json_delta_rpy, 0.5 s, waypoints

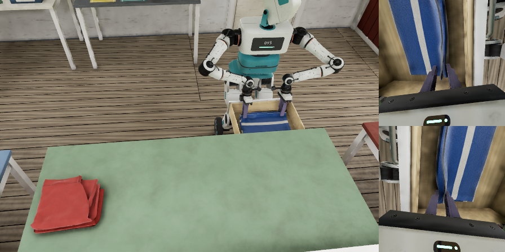R 376 -129 712, 23 1 -97, 97 4 23, 20. L 367 136 713, 24 1 -97, -97 -4 -24, 30. Base. Camera 1686 -621 2125, -66 5 -75, 7 100 1

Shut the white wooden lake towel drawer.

{"right": {"position": {"x": -7.3, "y": -0.6, "z": 1.8}, "rotation": {"roll": -0.4, "pitch": 6.2, "yaw": 0.0}, "grip": 0.31}, "left": {"position": {"x": -5.8, "y": -0.5, "z": 1.4}, "rotation": {"roll": -0.1, "pitch": 6.5, "yaw": -0.3}, "grip": 0.31}}
